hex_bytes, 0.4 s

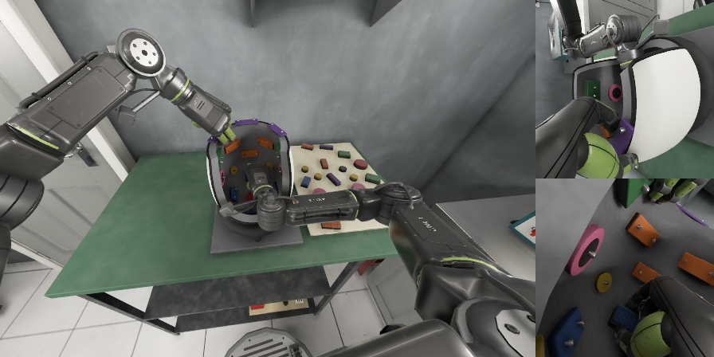R -58 416 448, -21 75 63, -12 -65 75, 6, tips 15 39 121, 14 75 124, 7 45 63, -10 43 56, -22 42 51. L -129 245 434, 4 79 61, -86 -29 43, 15, tips 15 -32 124, 22 -62 125, 6 -62 125, -10 -43 56, -22 -42 51. Base. Camera 506, 0 68 74, 100 0 0

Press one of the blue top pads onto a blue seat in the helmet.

82A83276D7C08127F0FFF7A560494F755B079A48008008008008008008008008007EB7FF823800800800FE8800800800800800800800800800800800800800800800800800800
